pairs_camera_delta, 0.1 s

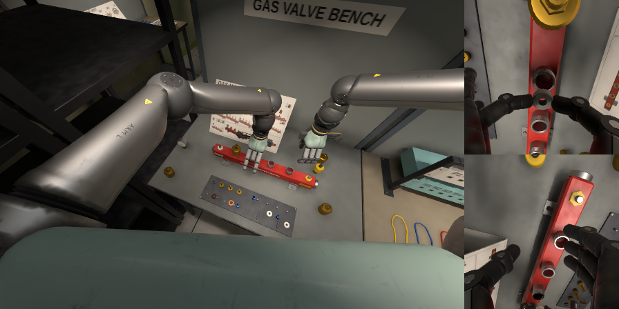R 309 -7 687, -1 55 84, -3 84 -55, 55, tips 0 -37 144, 23 35 146, 0 36 147, -23 36 147. L 111 2 747, 0 54 84, 39 -78 50, 20, tips 0 20 129, 23 -85 142, 0 -17 130, -23 -83 143. Base. Head 2 57. Camera 753, 0 -54 -84

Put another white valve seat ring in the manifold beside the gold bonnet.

R: position x=+0 y=+0 z=+0 rotation rx=+0.0 ry=+0.0 rz=+0.1 grip=+1 thumb thumb_x=+0 thumb_y=-1 thumb_z=+0 index index_x=+0 index_y=+0 index_z=+0 middle middle_x=+0 middle_y=+0 middle_z=+0 ring ring_x=+0 ring_y=+0 ring_z=+0 | L: position x=+0 y=-2 z=+1 rotation rx=+0.4 ry=+0.2 rz=-0.1 grip=-14 thumb thumb_x=+0 thumb_y=-3 thumb_z=-1 index index_x=+0 index_y=+0 index_z=+0 middle middle_x=+0 middle_y=+4 middle_z=-2 ring ring_x=+0 ring_y=+1 ring_z=+0 | base forward=+0 left=+0 turn_left=+0.0
